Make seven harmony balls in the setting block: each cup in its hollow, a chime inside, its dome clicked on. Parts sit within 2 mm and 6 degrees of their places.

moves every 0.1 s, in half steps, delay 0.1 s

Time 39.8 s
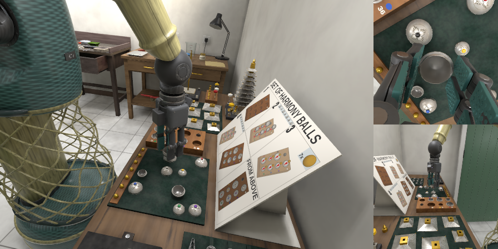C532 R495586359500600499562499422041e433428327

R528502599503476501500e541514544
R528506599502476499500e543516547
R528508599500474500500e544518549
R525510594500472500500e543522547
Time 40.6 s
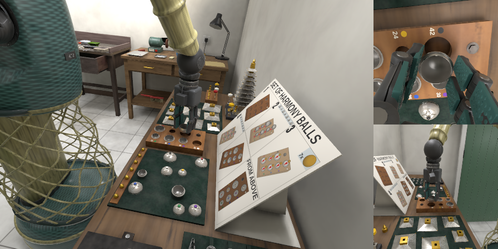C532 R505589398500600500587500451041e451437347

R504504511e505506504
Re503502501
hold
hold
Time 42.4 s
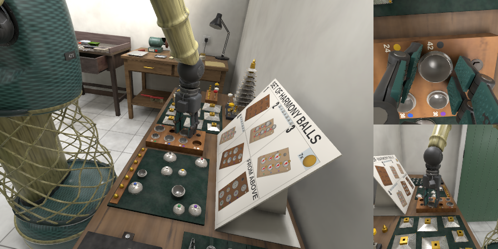C532 R506596399500600500587500452046e455440351

R493478492500500500495
R481474470e474484462
R470476446500500500492e463480447
R459482427
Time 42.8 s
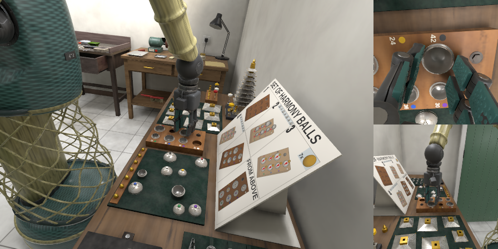C532 R504593396501600500588499452041e452438347

R452490419499500503495
R451496417
R450500416500500500500
R450504416e454490443
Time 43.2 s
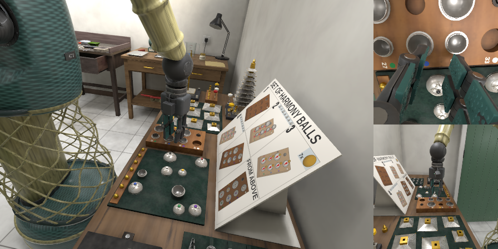C532 R494590379500600500588500452030e442433335

R450504416e453494441
R450508416e456496447
R452510419e458496450
R459510431e466500460
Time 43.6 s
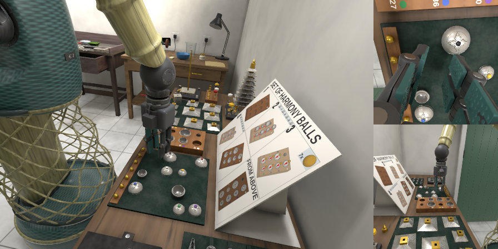C532 R483591360501600501588500452030e431431322

R469508444e473500469
R478508462e482502480
R486506478e491502491
R492504491e497500499
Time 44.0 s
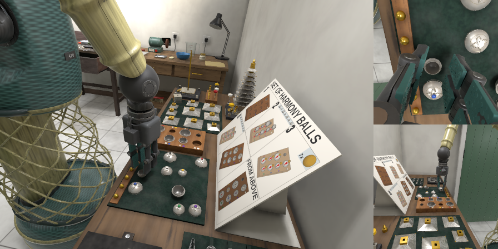C532 R476593347501600501588500452030e425431313

R498500497e501498502
Re503500501
hold
R501502502
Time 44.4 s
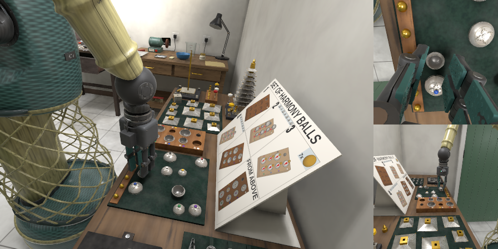C532 R475594346500600500588500452030e424431313

R499514503
R499528503
R499526503
R499516503
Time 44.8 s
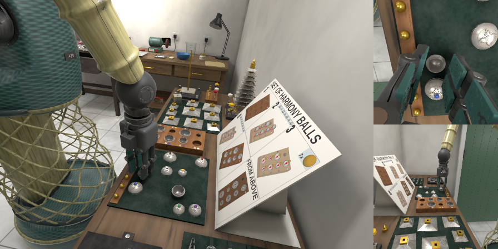C532 R475597346500600500588500452030e427433315

R498506501
hold
R500500500
R501500502498500501490
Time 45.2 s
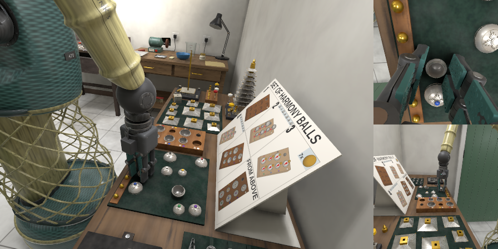C532 R475599346500600500588500452030e430434316

hold
R500498500500500500500
hold
R500500500
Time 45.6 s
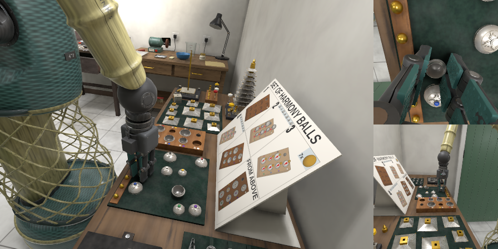C532 R475599346500600500588500452024e430434316

R501500502500500500495
hold
hold
hold
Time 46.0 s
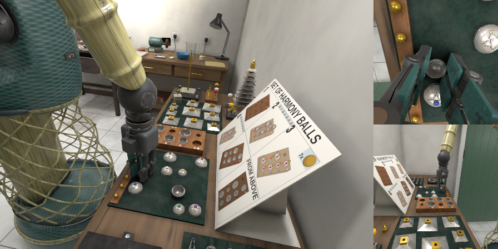C532 R475599346500600500588500452023e430434316

R498488501
R500474504
R504458519500494500500
R512452537500490500500e475484496
